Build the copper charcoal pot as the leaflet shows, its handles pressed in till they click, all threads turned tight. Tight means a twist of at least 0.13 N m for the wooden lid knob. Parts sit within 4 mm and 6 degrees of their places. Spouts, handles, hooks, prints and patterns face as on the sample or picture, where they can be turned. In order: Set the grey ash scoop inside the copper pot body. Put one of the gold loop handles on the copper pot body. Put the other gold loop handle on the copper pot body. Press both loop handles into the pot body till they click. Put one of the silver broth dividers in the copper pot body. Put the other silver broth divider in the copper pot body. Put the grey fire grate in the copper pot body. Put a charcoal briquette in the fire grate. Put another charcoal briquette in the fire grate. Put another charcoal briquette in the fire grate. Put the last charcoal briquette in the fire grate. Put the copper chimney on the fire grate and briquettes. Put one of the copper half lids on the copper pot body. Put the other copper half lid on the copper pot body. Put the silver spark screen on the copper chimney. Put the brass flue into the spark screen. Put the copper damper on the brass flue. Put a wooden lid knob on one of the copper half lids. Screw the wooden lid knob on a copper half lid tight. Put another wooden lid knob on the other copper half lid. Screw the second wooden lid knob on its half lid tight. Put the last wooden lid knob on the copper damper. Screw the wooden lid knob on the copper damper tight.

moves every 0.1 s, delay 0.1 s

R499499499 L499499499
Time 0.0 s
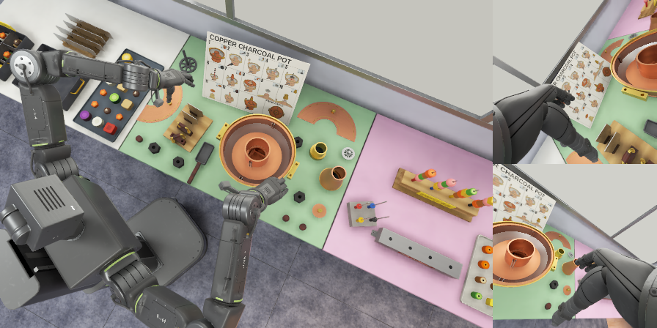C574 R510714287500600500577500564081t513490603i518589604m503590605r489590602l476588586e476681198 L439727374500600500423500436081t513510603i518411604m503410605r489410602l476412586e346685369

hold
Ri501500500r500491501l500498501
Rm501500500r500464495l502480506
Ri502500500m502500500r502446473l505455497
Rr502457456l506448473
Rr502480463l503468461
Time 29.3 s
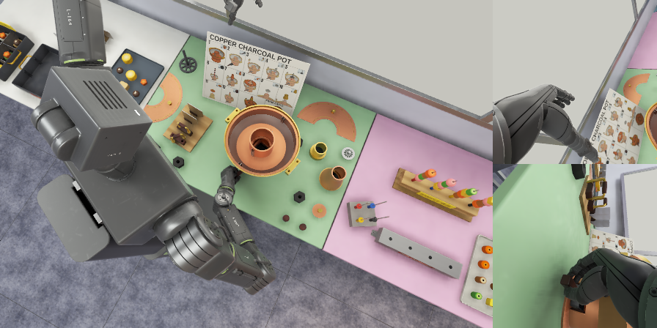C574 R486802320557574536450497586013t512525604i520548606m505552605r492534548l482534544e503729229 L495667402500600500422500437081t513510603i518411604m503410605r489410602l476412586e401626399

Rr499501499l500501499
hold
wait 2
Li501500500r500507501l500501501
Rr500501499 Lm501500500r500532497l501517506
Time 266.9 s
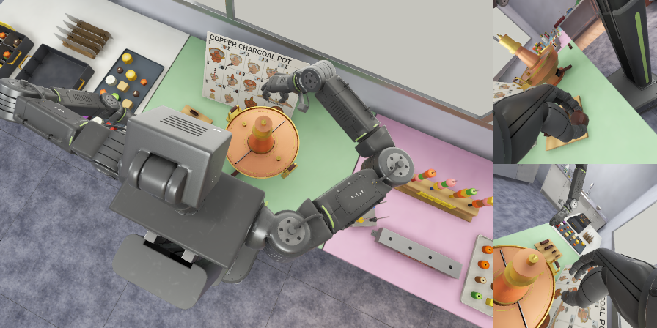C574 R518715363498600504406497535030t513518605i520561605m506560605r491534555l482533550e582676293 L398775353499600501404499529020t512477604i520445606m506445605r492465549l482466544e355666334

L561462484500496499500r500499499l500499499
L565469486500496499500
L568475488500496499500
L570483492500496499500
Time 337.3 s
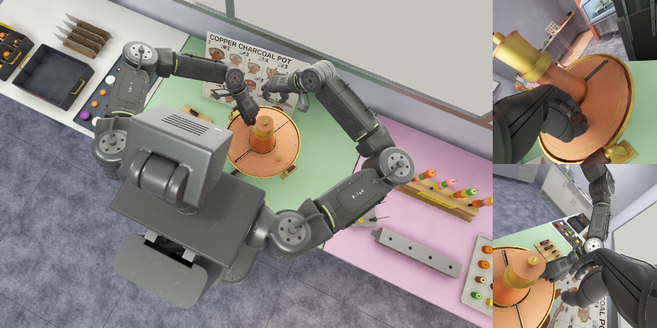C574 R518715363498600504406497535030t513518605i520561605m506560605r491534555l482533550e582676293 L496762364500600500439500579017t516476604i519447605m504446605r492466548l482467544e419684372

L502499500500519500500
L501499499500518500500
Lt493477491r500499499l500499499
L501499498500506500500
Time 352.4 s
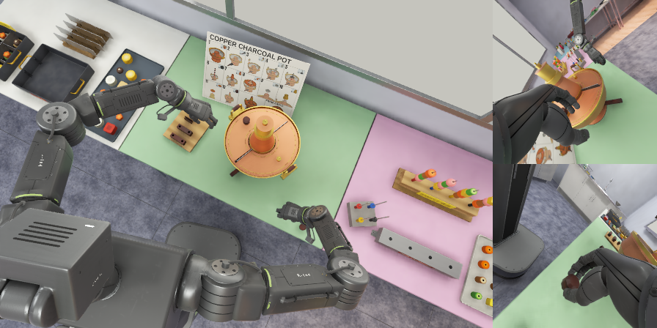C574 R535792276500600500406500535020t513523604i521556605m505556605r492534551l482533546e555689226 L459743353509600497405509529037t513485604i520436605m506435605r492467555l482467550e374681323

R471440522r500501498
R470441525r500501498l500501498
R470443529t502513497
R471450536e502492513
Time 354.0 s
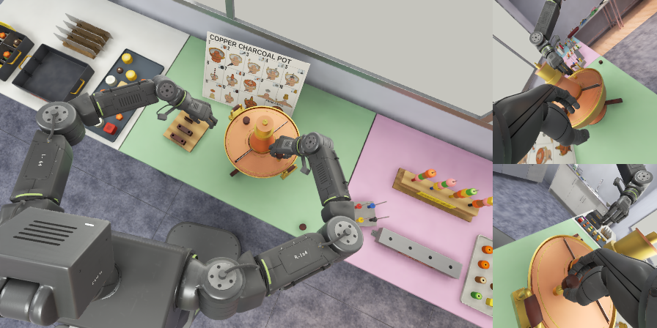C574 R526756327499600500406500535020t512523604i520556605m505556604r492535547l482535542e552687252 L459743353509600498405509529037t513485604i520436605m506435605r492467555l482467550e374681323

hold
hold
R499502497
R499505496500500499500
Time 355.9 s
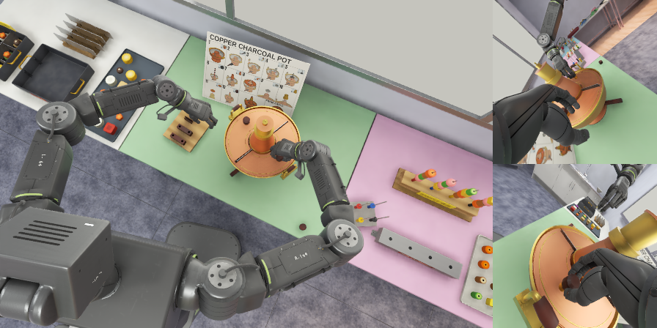C574 R527761327501600499417501556020t512524604i520556605m505556605r492536547l482535542e553687248 L459743353509600497405509529037t513485604i520436605m506435605r492467555l482467550e374681323

R498500499502554501500
R497500499502552501500
R497500499502554501500
R498499500502557500500t504512497i498491497m500495498
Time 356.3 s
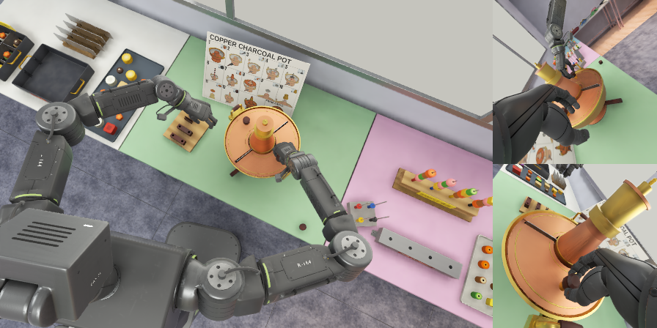C574 R527761326501600498465502594019t511524604i520556605m505556605r492536547l482535542e555684242 L458743353509600497405509529037t513485604i520436605m506435605r492467555l482467550e374681323

R499499500502561500500
R500499501502562499500e487527513
R500499500502562499500
R500499500502560499500
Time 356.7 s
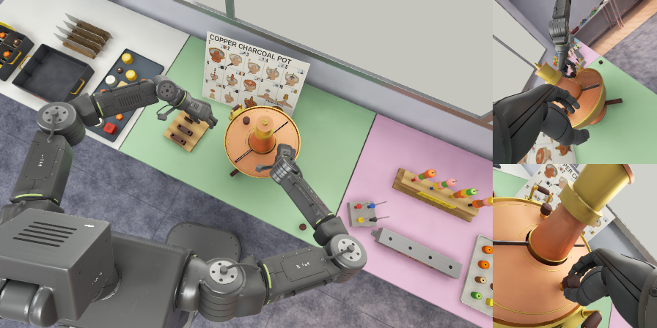C574 R526762326500600499537501593019t513524604i520556605m505556604r492536547l482535542e552693243 L459743353509600498405509529037t513485604i520436605m506435605r492467555l482467550e374681323

R499498500501545499500
hold
hold
R499499499500503499500t502510497i499492498m500497499
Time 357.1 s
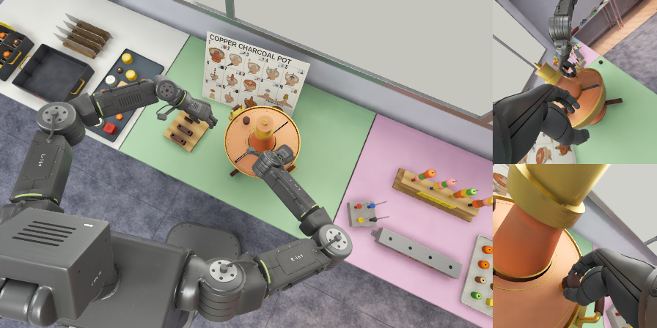C574 R526761327500600500574500567019t513524604i519556605m505556604r492536547l482535542e548698247 L459743353509600497405509529037t513485604i520436605m506435605r492467555l482467550e374681323

Rt502508498i499493498m501498500
hold
hold
Rt501505499i499496499m500498499
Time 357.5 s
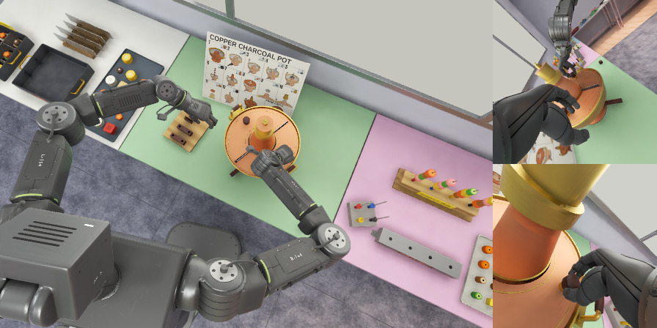C574 R526761327500600500576500565021t513523604i520557605m506556605r492536547l482535542e548699248 L459743353509600498405509529037t513485604i520436605m506435605r492467555l482467550e374681323

R499498499500499500500t500501500i500499500m499500500
R499498500500498500500t500499500i500501500m499501500
R499497500500494500500t500498500i500502500m500502500
R499498500500476500500t500498500i500502500m500502500
R499498500500455500500t500498500i500503500m500503500e516477482
R499499499500439500500t500498500i500502500
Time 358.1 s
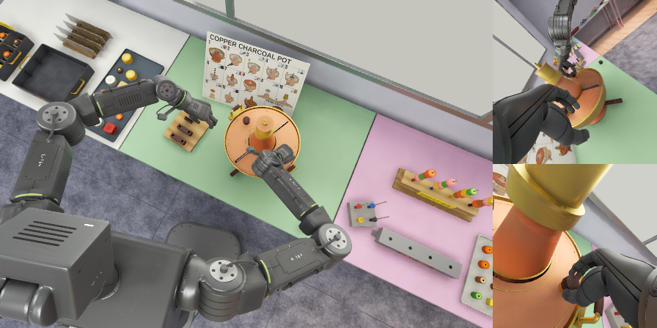C574 R526761327500600499566500575026t513521604i520559605m505558605r492536547l482535542e550696245 L459743353509600497405509529037t513485604i520436605m506435605r492467555l482467550e374681323

R499499498500432500500
R500498498501435501500t500498500r500500501l500500501
R500498499501441501500r500500503l501497503e509472501
R500497500501447501500i500501500m500501500r500499503l500499503
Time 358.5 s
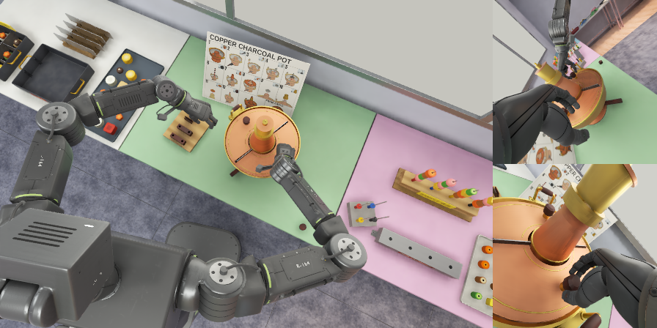C574 R526761327501600498507502600029t513519604i520560605m505560605r492536547l482535543e554688241 L459743352509600498405509529037t513485604i520436605m506435605r492467555l482467550e374681323

R501497501501450501500l500499502
R501497501501451501500r500498503l500500501
R500497501501449501500r500498503l500500501
R498497501501442501500t500499500r500499503l500500501
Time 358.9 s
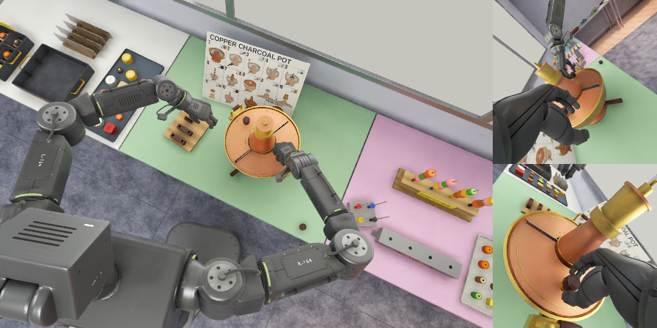C574 R527761326501600498451502587031t513518604i520561605m505561605r492535551l482534545e555683244 L459743353509600497405509529037t513485604i520436605m506435605r492467555l482467550e374681323

R497497500501435501500r500499502l500500501
R497498500501430502500r500500502l500500501e477515549
R497498500501436502500r500500502l501499503
R497497500500457501500l501499503
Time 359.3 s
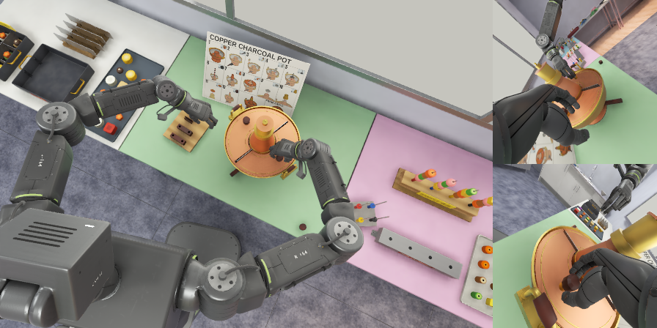C574 R527761327501600500404501527031t512517604i520561605m505561605r492533554l482534547e549688257 L459743353508600498405509529037t513485604i520436605m506435605r492467555l482467550e374681323

R498497500500478500500
hold
hold
R499499498
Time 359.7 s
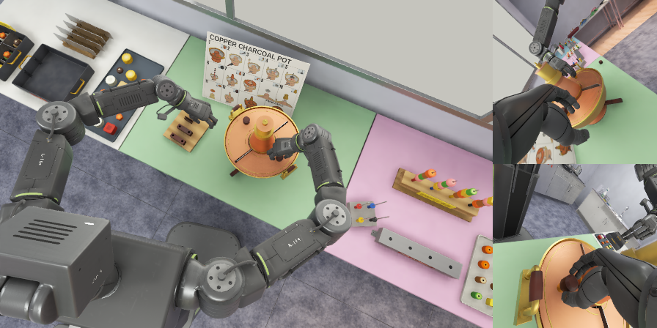C574 R526761327500600500400500499031t512517604i520561605m505561605r492534555l482533550e547689262 L459743353509600497405509529037t513485604i520436605m506435605r492467555l482467550e374681323

Rt500501500i500498500m500499500
Rt500505500i500495500m500495500
R498500499500501500500
Rt500504500i500495500m500495500
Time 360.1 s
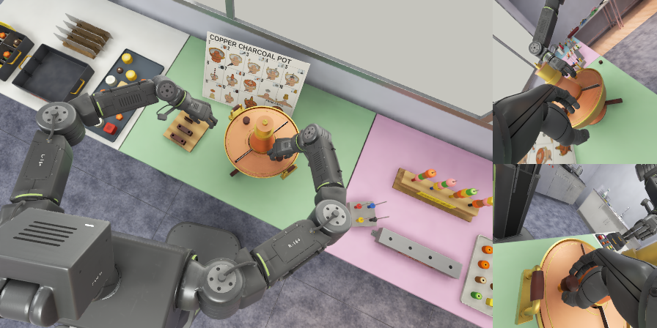C574 R527761327500600500400500499026t513520604i520558605m505559605r492534555l482533550e547689262 L459743353509600497405509529037t513485604i520436605m506435605r492467555l482467550e374681323

R498500499500502500500t500499500i500495500m500495500
Ri500495500m500495500
R499500499500503500500t500502500i500499500m501500500
R499500499500519499500t501509498i500498499m500499499
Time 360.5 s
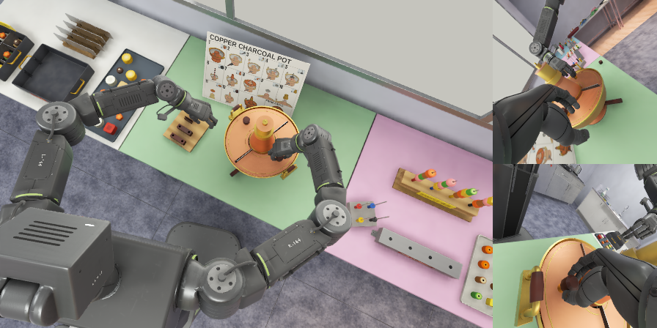C574 R526761327500600500400500500023t512519605i520555606m505554606r492534555l482533550e547689262 L459743353509600498405509529037t513485604i520436605m506435605r492467555l482467550e374681323

R500500499500541499500t501514497i499496498m500497498r500500498l500500498e516493472
R500500499500559500500t502515496i499494498m500495498
R500499498501567500500i499493498m500495498r500500497l501500498
R499499498501564500500t502512497i499492498m500494498l501500498
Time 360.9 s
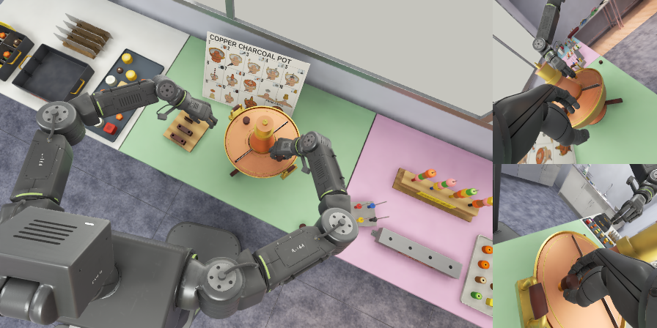C574 R527762327502600499410502543019t512523604i520555605m505554605r492534554l482533548e553686251 L459743353509600497405509529037t513485604i520436605m506435605r492467555l482467550e374681323

R498498498502557500500r500500498
R497499498502550501500r500500498l500500498
R497499498502547501500
R497499499502547501500r500500498l500500498
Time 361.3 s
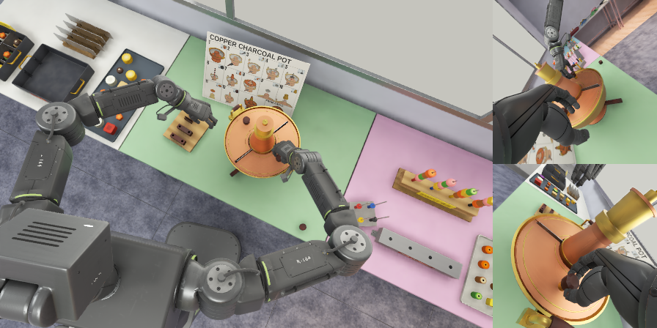C574 R527762327502600499454502589019t512523604i520555605m505554605r492533551l483533546e556682244 L459743353509600497405509529037t513485604i520436605m506435605r492467555l482467550e374681323

R497499499501548501500
R498498500502554500500t503512497r500500498l500501499
R498498501502562499500e490525509
R499498501502568499500
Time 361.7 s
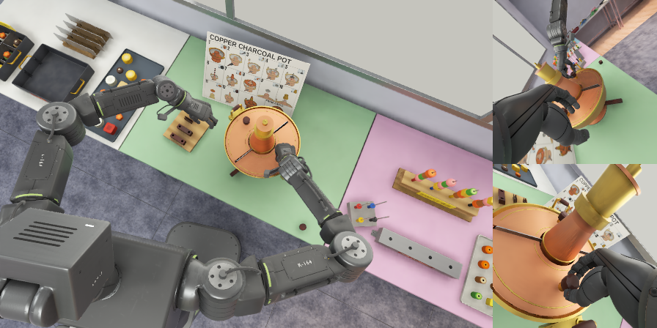C574 R526762327500600498500502600019t511523604i520555605m505554605r492533549l483533544e555685242 L459743353509600498405509529037t513485604i520436605m506435605r492467555l482467550e374681323

R499498501502569499500r499501499l500501499
R499498501502553499500
R499498500501532498500
hold
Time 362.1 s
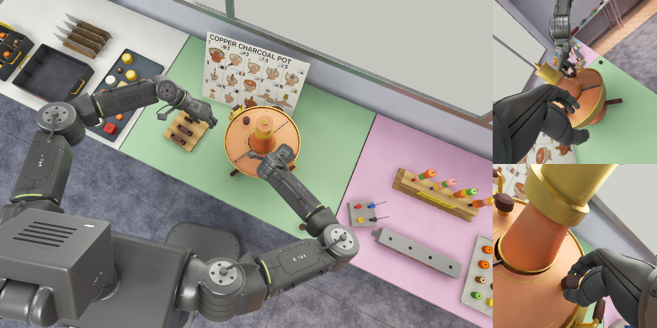C574 R526761327499600500570500571019t512523604i520555605m505553605r492534548l482534543e549695249 L459743353509600497405509529037t513485604i520436605m506435605r492467555l482467550e374681323

Rt503513497r500501499l500501499
hold
hold
Rt502508498i499495499m500497499
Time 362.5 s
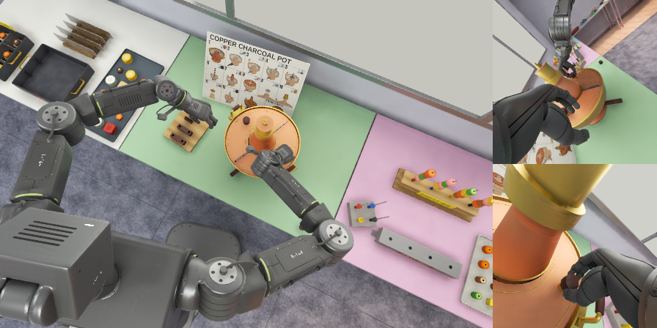C574 R526761327501600500575499566019t513523604i520555605m505553605r492535547l482535543e549696250 L459743353509600498405509529037t513485604i520436605m506435605r492467555l482467550e374681323

R499498499500499500500t500501500i500499500m500499500
R498498500500498500500t500499500i500501500m500501500
R498498500500495500500t500498500i500501500m500502500
R498498500500479500500t500498500i500502500e508488493
R498498499500460500500t500498500i500503500m500502500
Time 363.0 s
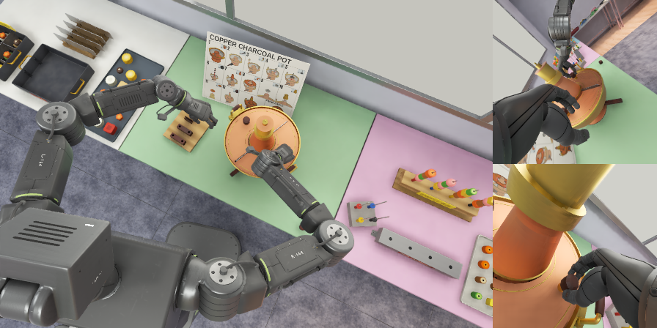C574 R526761327501600500572499569023t512520604i521556606m505556605r492535547l482535542e549696250 L459743353509600497405509529037t513485604i520436605m506435605r492467555l482467550e374681323

R499499498499445500500t500497500i500505500m500506500r500499502l500498502
R499499498500439500500m500506500r500499505l500499502
R499499498500437501500i499502500l500498505
R499499499500437501500m500501500l500499503e508472501
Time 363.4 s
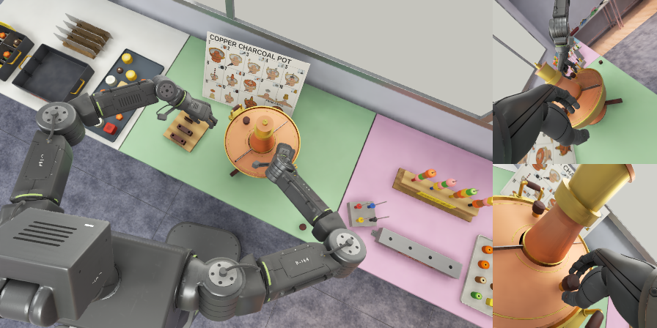C574 R526761327501600499522501598031t512518604i521561606m505561605r492534550l482534544e554689244 L459743353509600498405509529037t513485604i520436605m506435605r492467555l482467550e374681323

R499498499501443501500r500500502l501498503e505468515
R501497501502451501500r500500502l501499502
R502497502502457500500l501500501
R502497501501455500500r500500502l500500501
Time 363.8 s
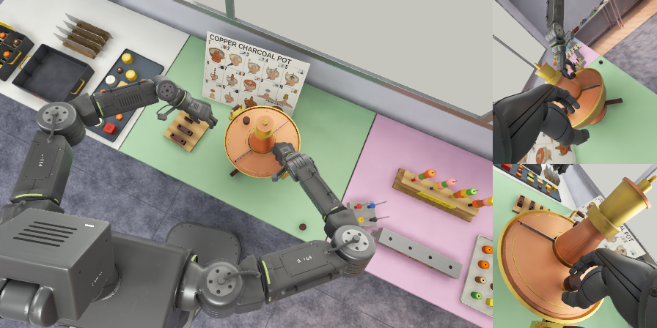C574 R526762327501600499460502591032t512517604i520561606m505562605r492534553l482532548e556679245 L459743353509600497405509529037t513485604i520436605m506435605r492467555l482467550e374681323

R499497500501450500500r500500502l500500501
R497497500501443501500e487517527
R496497500501439502500
R497498500500437502500l500501501
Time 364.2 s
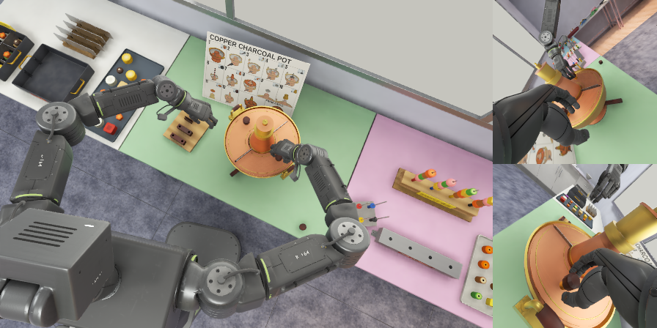C574 R527761327501600500412501548032t512517604i520561606m505562605r492534555l482532549e553683253 L459743353508600498405509529037t513485604i520436605m506435605r492467555l482467550e374681323

R497499499500437501500
R498498499500451500500
R498498499500470500500
hold
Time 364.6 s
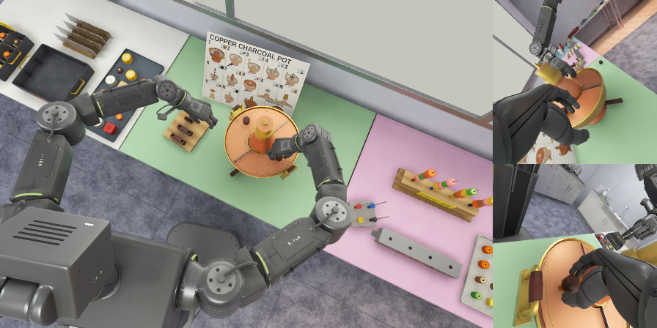C574 R526761328500600501400500492032t512517604i520561606m505562605r492534556l482533550e546686265 L459743353509600497405509529037t513485604i520436605m506435605r492467555l482467550e374681323

hold
hold
hold
Rt500504500i500495500m500496500
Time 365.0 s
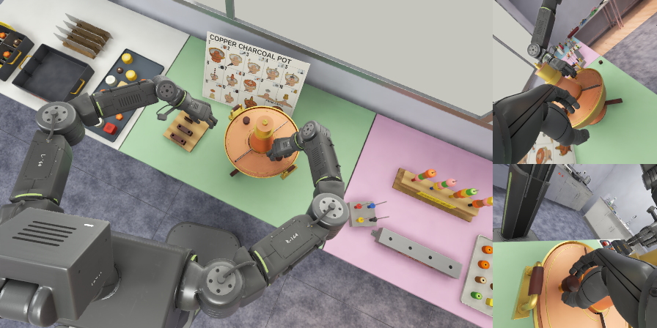C574 R526761327500600500401500488032t512517604i520561606m505562605r492534556l482533550e545687266 L459743353509600498405509529037t513485604i520436605m506435605r492467555l482467550e374681323

R498499500500501499500t500505500i500494500m500495500
Rt500505500i500493500m500495500
R499499499500502500500t500504500i500493500m500495500
R500500498500502500500t500499500i500498500m500494500
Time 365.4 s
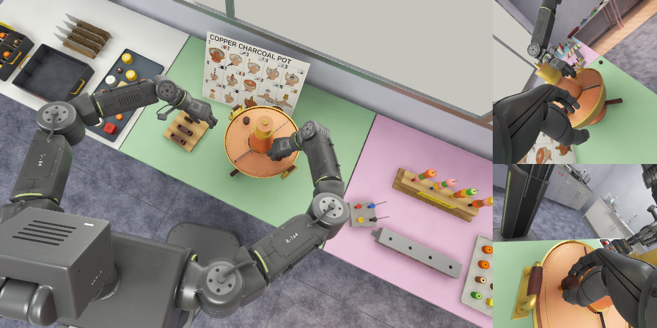C574 R526761328500600500401501489024t512521605i520556606m505557606r492534556l482533550e545687266 L459743353509600497405509529037t513485604i520436605m506435605r492467555l482467550e374681323

R500501498500505500500t500502500i500496499m500499500e501498500
R500501499500521500500t501508498i499495498m500498498r500500499l500500499e509495487
R500500499500541500500t502514497i499493498m500497498r500500497l501500498
R500499499500556500500t501512497i499495498
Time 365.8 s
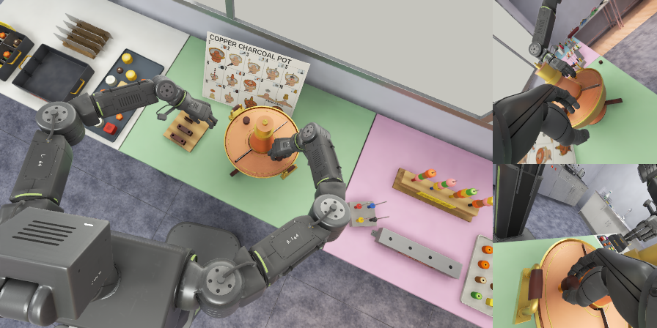C574 R526762328501600500400501508020t512521604i520554606m505554605r492534555l482533549e548685262 L459743353509600497405509529037t513485604i520436605m506435605r492467555l482467550e374681323

R499499498501562500500t502512497i499493498l501500498
R499499498501560500500i499492498m499496499r500500498l500500498e517484468
R499499498501556500500t503513497i499491498m499495498r500500498
R498499499501551500500r500500498l500500498
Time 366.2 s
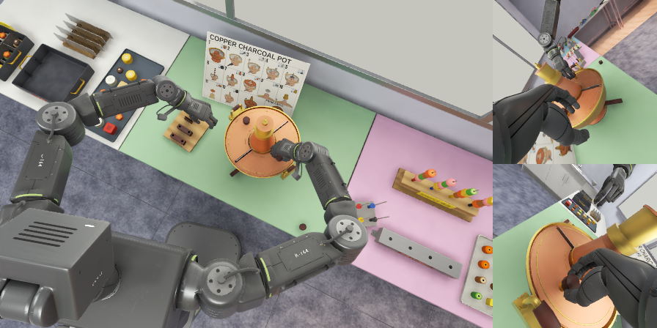C574 R527762327502600499427502569019t511523604i521554606m505554605r492534552l482533547e554680250 L459743352509600498405509529037t513485604i520436605m506435605r492467555l482467550e374681323

R497499499501546501500m500495498r500500498
R496498499502542501500i498491497r500500498l501501498
R496499498502541501500
R497499499501548500500t504513496r500501498l500501498
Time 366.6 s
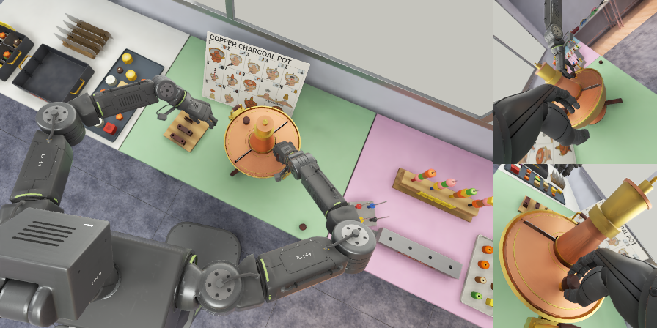C574 R526762327501600499469502595019t511523604i521554606m505554605r492534550l483534545e556677247 L459743353509600497405509529037t513485604i520436605m506435605r492467555l482467550e374681323

R499498500501557500500
R499498501502563500500
R500498502503566499500
R500498501502566499500m500496499r500501499l500501499e484526526
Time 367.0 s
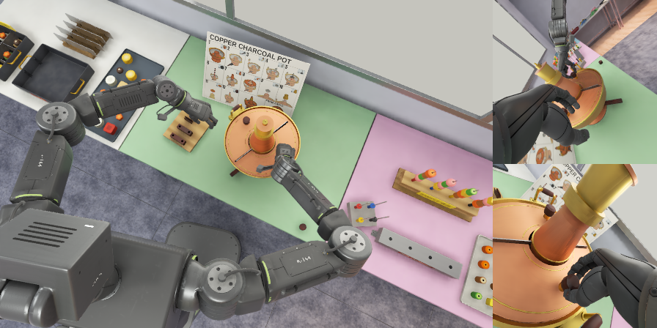C574 R526762327500600499525501597019t512523604i521554606m505554605r492534548l482534543e555683245 L459743352509600498405509529037t513485604i520436605m506435605r492467555l482467550e374681323

R499498500501562499500
R499498499500544499500
hold
hold
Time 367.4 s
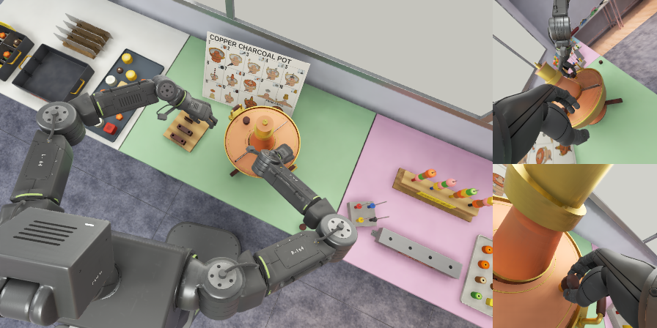C574 R526762328500600500577500564019t512523604i521554606m505554605r492535547l482535543e550691253 L459743353509600497405509529037t513485604i520436605m506435605r492467555l482467550e374681323

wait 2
Rt503512497r499501500
R499498499t502506499i499496499m500498499
R499498499500499500500t500499500i500501500m500501500r500499500
R499497500r501499500
